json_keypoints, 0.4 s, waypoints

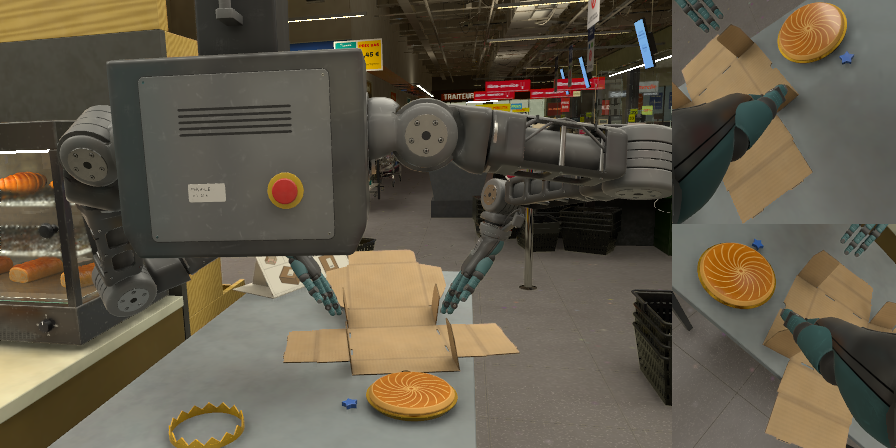R 365 -414 966, -1 -38 -92, 0 92 -38, 28, tips 56 104 74, 26 141 100, 5 153 102, -17 145 97. L 364 24 967, 0 40 -92, 0 92 40, 28, tips 56 -104 74, 27 -141 101, 4 -154 102, -17 -145 97. Base. Camera -805 -192 1344, 98 9 -17, 9 -100 -4
{"right": {"points": [365.8, -368.4, 1077.2, 364.8, -436.5, 975.5, 365.0, -392.0, 957.1], "thumb": [55.5, 104.0, 74.5], "index": [26.3, 140.8, 100.4], "middle": [4.6, 153.4, 101.9], "ring": [-17.5, 145.1, 97.2]}, "left": {"points": [363.9, -23.9, 1077.2, 363.6, 46.2, 976.8, 363.5, 1.8, 957.5], "thumb": [55.9, -103.7, 74.1], "index": [26.6, -140.6, 100.6], "middle": [4.3, -153.7, 101.9], "ring": [-17.4, -145.2, 97.1]}, "base": [0.0, 0.0, 0.000]}

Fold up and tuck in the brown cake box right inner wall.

{"right": {"points": [370.3, -369.0, 1078.7, 369.7, -437.1, 977.0, 370.0, -392.9, 958.6], "thumb": [55.6, 103.7, 73.8], "index": [27.2, 143.5, 96.9], "middle": [4.3, 152.9, 102.2], "ring": [-17.5, 144.8, 96.9]}, "left": {"points": [368.6, -24.5, 1078.5, 368.6, 45.7, 978.1, 368.5, 1.1, 958.7], "thumb": [55.8, -103.4, 74.1], "index": [26.7, -143.8, 96.4], "middle": [4.0, -153.4, 101.2], "ring": [-17.4, -144.4, 97.1]}, "base": [86.6, -11.4, 0.002]}
